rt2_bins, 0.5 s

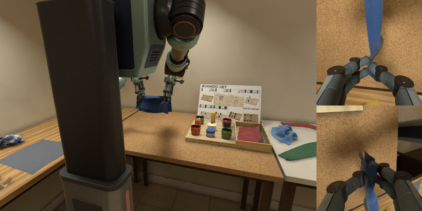R 557 -31 234, -37 12 -92, -92 8 38, 0, tips 0 -5 146, 12 7 148, -12 9 148. L 562 153 239, 9 -12 -99, -100 1 -9, 0, tips 0 8 147, 12 -7 148, -12 -6 148. Base. Camera -506 -352 510, 90 33 -28, 33 -94 -2

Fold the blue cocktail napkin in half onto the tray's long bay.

0 130 125 127 127 126 134 254 128 128 128 128 128 128 128 128 128 124 126 128 126 126 135 255 128 128 128 128 128 128 128 128 128 128 128 128
